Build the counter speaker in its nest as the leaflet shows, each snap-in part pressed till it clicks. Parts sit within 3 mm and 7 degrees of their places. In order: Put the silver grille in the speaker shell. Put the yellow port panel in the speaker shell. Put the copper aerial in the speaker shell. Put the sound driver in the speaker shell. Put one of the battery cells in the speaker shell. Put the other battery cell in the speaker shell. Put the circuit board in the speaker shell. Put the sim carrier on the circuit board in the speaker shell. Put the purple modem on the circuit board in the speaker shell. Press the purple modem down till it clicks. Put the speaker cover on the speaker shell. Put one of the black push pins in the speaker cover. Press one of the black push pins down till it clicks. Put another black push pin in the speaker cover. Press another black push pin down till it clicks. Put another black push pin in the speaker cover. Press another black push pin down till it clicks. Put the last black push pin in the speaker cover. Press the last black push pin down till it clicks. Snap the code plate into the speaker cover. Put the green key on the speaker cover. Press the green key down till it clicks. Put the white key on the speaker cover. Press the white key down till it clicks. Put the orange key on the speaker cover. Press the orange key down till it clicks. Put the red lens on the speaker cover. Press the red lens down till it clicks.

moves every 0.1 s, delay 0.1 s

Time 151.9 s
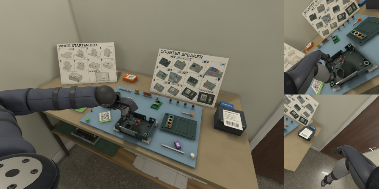C537 R627566285500600500554500584096t515488623i521606624m504606625r487607622l472604602e612508184 L485621370500600500458500409020t515471624i524436625m507436625r490460566l478461560e398567324 E533537

L505497549
L505497549500499500500
L505497549
L505498549
L505498549
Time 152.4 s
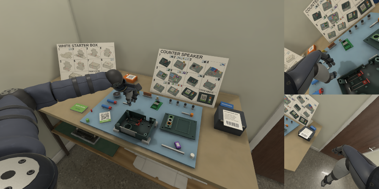C537 R627566285500600500554500584096t515488623i521606624m504606625r487607622l472604602e612508184 L488620397500600499458499409020t515471624i524436625m507436625r490460566l478461560e410572333 E533537

L505498549
L505499549e532503517
L505500547501499500500e534499517
L504501543e535501515
L504502538
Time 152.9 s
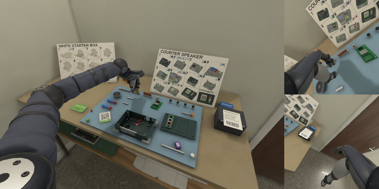C537 R627566285500600500554500584096t515488623i521606624m504606625r487607622l472604602e612508184 L490619423500600498459499409020t515471624i524436625m507436625r490460566l478461560e429574343 E533537

L503503531
L502506524
L501508515
L501509507
L500507502
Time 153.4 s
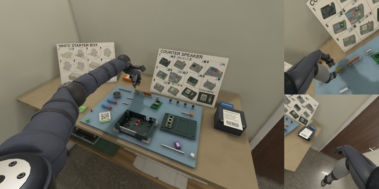C537 R627566285500600500554500584096t515488623i521606624m504606625r487607622l472604602e612508184 L491622437500600499459499409020t515471624i524436625m507436625r490460566l478461560e441575346 E533537

hold
hold
hold
hold
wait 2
L502505499
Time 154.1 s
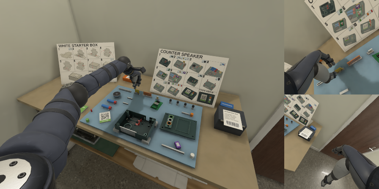C537 R627566285500600500554500584096t515488623i521606624m504606625r487607622l472604602e612508184 L491624437500600500459500409020t515471624i524436625m507436625r490460566l478461560e441575346 E533537

L504511498
L503515499
L501514500
L500511500
L500508500
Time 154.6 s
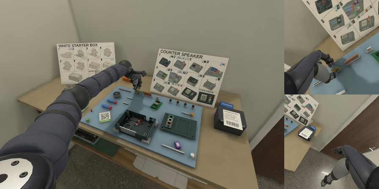C537 R627566285500600500554500584096t515488623i521606624m504606625r487607622l472604602e612508184 L492630437500600499459499409020t515471624i524436625m507436625r490460566l478461560e443578346 E533537

L500504499501500500500
hold
L500500500
hold
Lt500496500i500503500m500504500
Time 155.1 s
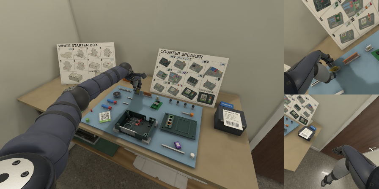C537 R627566285500600500554500584096t515488623i521606624m504606625r487607622l472604602e612508184 L493632437500600500459500409020t515471624i524436625m507436625r490460566l478461560e442579346 E533537

Lt500495500i500504500m500505500
Li500504500m500505500
Lt500496500i500504500m500505500
Lt500497500i500504500m500505500
Lt500497500i500504500m500505500
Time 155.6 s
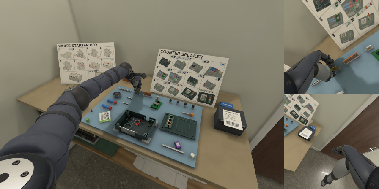C537 R627566285500600500554500584096t515488623i521606624m504606625r487607622l472604602e612508184 L493632437500600500459500409008t515465624i524442625m507442625r490460566l478461560e442579346 E533537

Lt500496500i500505500m500505500
Li500505500m500505500
Li500505500m500501500
Lt501488496i499505498m499506497r500500499l501500499
Lt503474488i497510494m498512492r500500497l501500497
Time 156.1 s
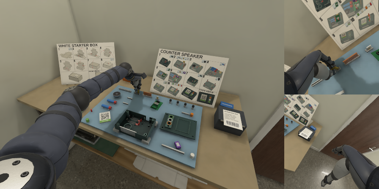C537 R627566285500600500554500584096t515488623i521606624m504606625r487607622l472604602e612508184 L493631437500600500459500409000t515463625i524447626m507447626r490460566l478461560e442579346 E533537

Lt505464480i496515491m498517489
Lt505467481r500500497l501500497
Lt505467482i495516493m500517490r500500497
L500499499l500500498
L500495499r500500497l500500498
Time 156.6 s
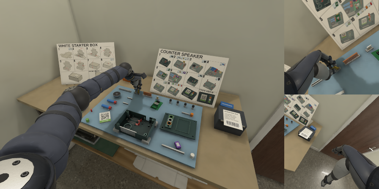C537 R627566285500600500554500584096t515488623i521606624m504606625r487607622l472604602e612508184 L493632437500600500459500409000t516460623i527449624m507448625r490460561l479461555e442579345 E533537

L500490499
L500486499i492515492r500499497l500499498
L501485497500500499500
L502484488500500498500
L503484479501501497500t505466481r500499499l500499499
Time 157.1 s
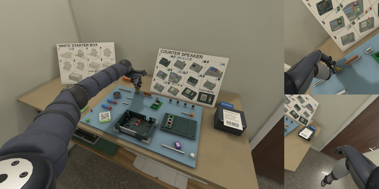C537 R627566285500600500554500584096t515488623i521606624m504606625r487607622l472604602e612508184 L493626435501600500459501409000t515460624i528450624m507447625r490459557l479460553e438577345 E533537

L505484468502501495500e463495490
L507486458501501494500
L508488451501502493500r499499499l500499499
L509490449502502493500
L510492449502502494500
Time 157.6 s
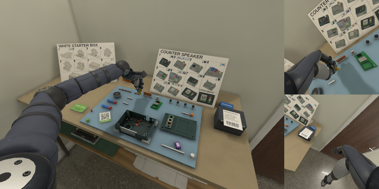C537 R627566285500600500554500584096t515488623i521606624m504606625r487607622l472604602e612508184 L497618415511599504458509410000t515460623i527450624m507447625r490458556l478458551e418575338 E533537

L510494449501502494500
L510496449501502493500
L510497450501502493500t506466481i492515492m497518489
L509499454501501494500
L508501459501501495500
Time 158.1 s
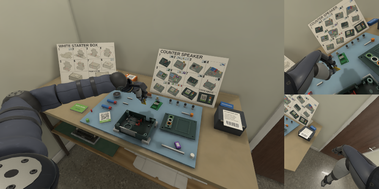C537 R627566285500600500554500584096t515488623i521606624m504606625r487607622l472604602e612508184 L503615387523597508456517412000t515460623i524449624m507448625r490458556l478458551e406573330 E533537

L506504466501502495500
L505506474501502495500
L503509484
L502510492500500499500
L501507497
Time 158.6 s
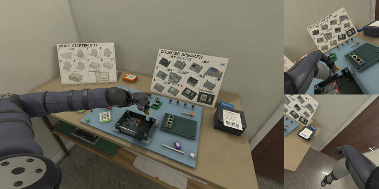C537 R627566285500600500554500584096t515488623i521606624m504606625r487607622l472604602e612508184 L506618373530595509456522413000t515459623i523448625m507448625r490458556l478458551e402574327 E533537

hold
hold
hold
hold
Lt506468482i497517492
hold
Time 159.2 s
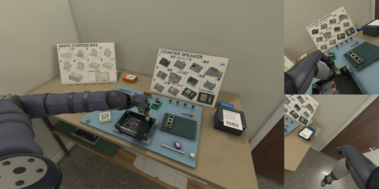C537 R627566285500600500554500584096t515488623i521606624m504606625r487607622l472604602e612508184 L506620372530595509456522413000t515459623i522448625m507448625r490458556l478458551e402574327 E533537

hold
L500504500500501500500
L500509501499502501500
L501509503t503469483i500519491m498515490
L502506504
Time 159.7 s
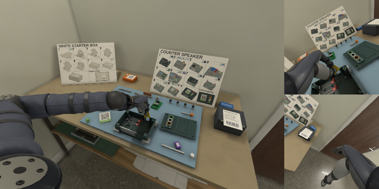C537 R627566285500600500554500584096t515488623i521606624m504606625r487607622l472604602e612508184 L506622372529595508455521413000t517459623i519446625m507450624r490458556l478458551e403575327 E533537

L501506503
L500506501
L498504501
L497503501500499500500t501469484i496518491m499517490
L498503501500493502500e503501503
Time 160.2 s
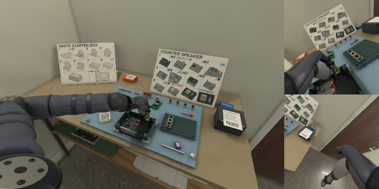C537 R627566285500600500554500584096t515488623i521606624m504606625r487607622l472604602e612508185 L506624374530595508455521413000t517459623i523447625m506449625r490458556l478458551e403575327 E533537

L500503500501486504500
L503504499503487508500
L504504499504491512500
L506505499504495514500
L506506499503499515500
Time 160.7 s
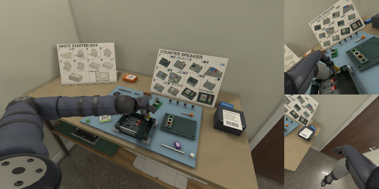C537 R627566285500600500554500584096t515488623i521606624m504606625r487607622l472604602e612508185 L507624374515597517468521408000t515459623i521447625m506448626r490458556l478458551e412581333 E533537

L503507500498504510500m499518488
L500507501493508504500
L499506501494506501500
L499506501t501469484
hold
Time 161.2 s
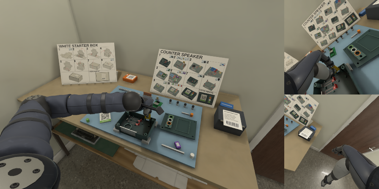C537 R627566285500600500554500584096t515488623i521606624m504606625r487607622l472604602e612508185 L509625373505599513458514410000t516459623i521447625m505449625r490458556l478458551e415580335 E533537

hold
hold
hold
L499498500
L499490500499500500500
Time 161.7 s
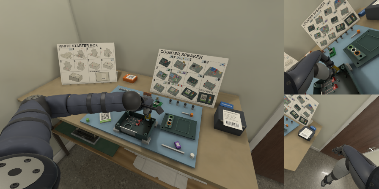C537 R627566285500600500554500584096t515488623i521606624m504606625r487607622l472604602e612508185 L508624373505599512458513410000t515459623i521447625m505449625r490458556l478458551e415580335 E533537

L498489500502503495500
L496493498504506491500
L494496497504508489500t500469483
L494497497504508489500
L495498498504507489500
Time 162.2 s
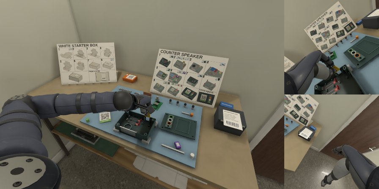C537 R627566285500600500554500584096t515488623i521606624m504606625r487607622l472604602e612508184 L507621372521596516452525416000t515459623i521447625m505449625r490458556l478458551e405576329 E533537

L496498498504507490500
L498498499502505494500
L499499499
Lt499469483
hold
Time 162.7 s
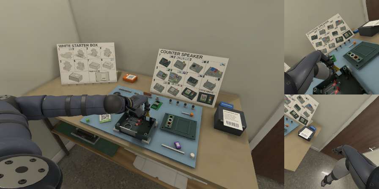C537 R627566285500600500554500584096t515488623i521606624m504606625r487607622l472604602e612508184 L506620372531593518449532420000t515459623i521447625m505449625r490458556l478458551e400573325 E533537

hold
L500500500
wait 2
L500500500502499499500t498469484
L500501499503498498500
L500505499
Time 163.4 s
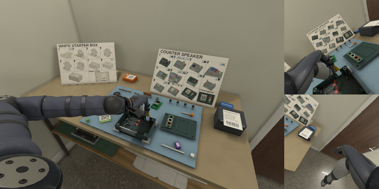C537 R627566285500600500554500584096t515488623i521606624m504606625r487607622l472604602e612508184 L506620372532592520451535420000t514459623i521447625m505449625r490458556l478458551e400574324 E533537

L500508500
L501509503
L502507505
L502506503
L500506502
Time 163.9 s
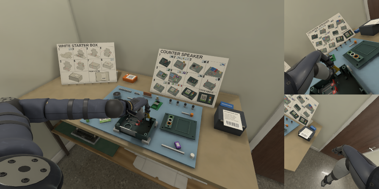C537 R627566285500600500554500584096t515488623i521606624m504606625r487607622l472604602e612508184 L507624373532592520451535420000t514460623i521447625m505449625r490458556l478458551e401576325 E533537

L498504502
L497502502500498501500
L499501502501492502500
L502501501502487504500e513510509
L504501500504488508500t497469483
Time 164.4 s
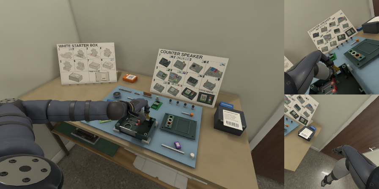C537 R627566285500600500554500584096t515488623i521606624m504606625r487607622l472604602e612508185 L506625373527593524458534416000t514459623i521447625m505449625r490458556l478458551e404578327 E533537

L505501499505492511500
L506502499505496514500
L506502499503499515500
L504503500498504510500
L501503501494508503500
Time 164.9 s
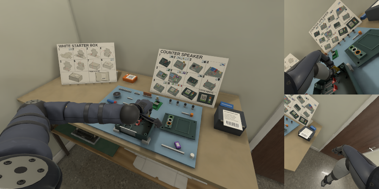C537 R627566285500600500554500584096t515488623i521606624m504606625r487607622l472604602e612508184 L508627373505595529455529415000t513459623i521447625m505448625r490458556l478458551e413583333 E533537

L499501501495506500500
L499500500
hold
Lt497470484i499517492
hold
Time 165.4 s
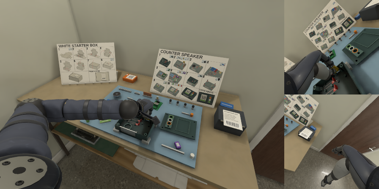C537 R627566285500600500554500584096t515488623i521606624m504606625r487607622l472604602e612508184 L508627373507597525451525416000t513459623i520447625m505448625r490458556l478458551e412582332 E533537

Li500518491
Li501520489
hold
Li499517492
Lt498477489i498511495m499514492
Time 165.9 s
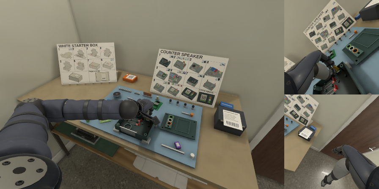C537 R627566285500600500554500584096t515488623i521606624m504606625r487607622l472604602e612508184 L508627373507597525451525416000t513459623i521447625m505448625r490458556l478458551e412582332 E533537

L500501500t499492497i500504499m500505498
L500502500t500501500i502500500m499500500
L500502500t499502500i500498500m498498500
L500500500499500500500t499503500i500497500m500497500
L500492502t499503500i500496500m499496500
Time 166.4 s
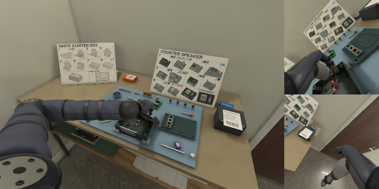C537 R627566285500600500554500584096t515488623i521606624m504606625r487607622l472604602e612508184 L508627372507597524451525416002t514463624i522444625m506446626r490458556l478458551e412582332 E533537

L500485507499499500500t500508500i501491500m500490500r500500503l501502502
L500484519497499500500i501493500r500501504l500501503
L501486533495498501500t501505501r500502507l501502505
L501490544495498501500i501499500m501498500r500500504l500501503
L501493549495498501500r500499503l501502503
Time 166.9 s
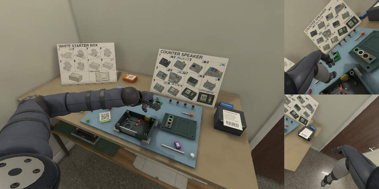C537 R627566285500600500554500584096t515488623i521606624m504606625r487607622l472604602e612508184 L508620386505598518453519414019t514471624i523436625m506436626r490459562l478460556e416580335 E533537

L501495551494497501500t501500500r500500502l501501503e521496513
L501496551494497501500i500499500r500500502
L501498550495498501500
L501501548496498501500r500501501l500500501
L501503544496497501500r500501501
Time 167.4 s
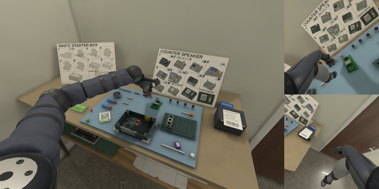C537 R627565285500600500554500584096t515488623i521606624m504606625r487607622l472604602e612508184 L509619413503600507457508410020t515471624i523436625m506436625r490459565l479461559e430578342 E533537

L501504539496498501500
L501505533497498502500
L500507526498498502500
L500509515499499501500
L500510507
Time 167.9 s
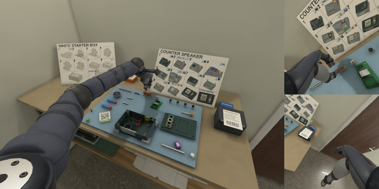C537 R627566285500600500554500584096t515488623i521606624m504606625r487607622l472604602e612508184 L509622429500600500459500409020t515471624i523435625m506436625r490460566l479461559e445578346 E533537

L500507502500499500500
hold
hold
hold
L499500500
hold
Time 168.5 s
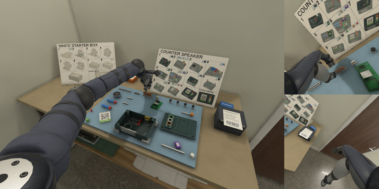C537 R627566285500600500554500584096t515488623i521606624m504606625r487607622l472604602e612508184 L509624430500600500460500408020t515471624i523435625m506436625r490460566l479461559e446578346 E533537

hold
hold
L503506498
L505512497
L504514498
L501514500
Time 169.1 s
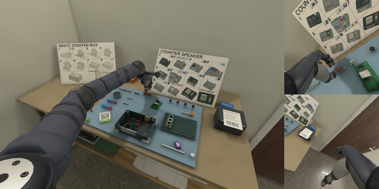C537 R627566285500600500554500584096t515488623i521606624m504606625r487607622l472604602e612508184 L510627429500600500460500408020t515471624i523435625m506436625r490460566l479461559e447580346 E533537

L500512500
L500508499
L500504499
hold
hold
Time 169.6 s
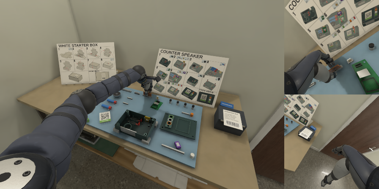C537 R627566285500600500554500584096t515488623i521606624m504606625r487607622l472604602e612508184 L510632429500600500460500408020t515471624i523435625m506436625r490460566l479461559e447582346 E533537

Lt500496500i500503500m500505500
Lt500495500i500504500
Lt500495500i500504500m500506500
Lt500495500i500504500m500506500
Lt500496500i500504500m500506500
Lt500496500i500504500m500506500
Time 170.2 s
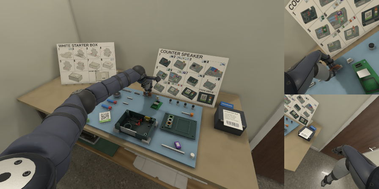C537 R627566285500600500554500584096t515488623i521606624m504606625r487607622l472604602e612508184 L510632429500600500460500408007t515464624i523441625m506444626r490460566l479461559e447582346 E533537

Lt500495500i500505500m500505500
Lt500500499i500505500m500501499
L500500500i500505500
Lt501491497i499502499m499506497
Lt502476492i498508496m499512495r500500498l500499498
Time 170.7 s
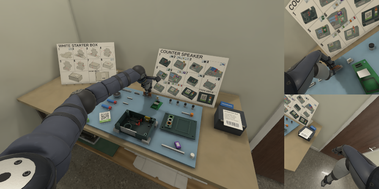C537 R627566285500600500554500584096t515488623i521606624m504606625r487607622l472604602e612508184 L510632429500600500460500408001t515463624i524447626m507447625r490460566l479461559e447582346 E533537

Lt504465484i497514493m498517491r500500497l501500497
Lt505463480i496517491m497520488r500500497l501499497
Lt504465481r500500497l501499497
L500499500i494516492m497520488r500500497
L500495500r500500497l500500498
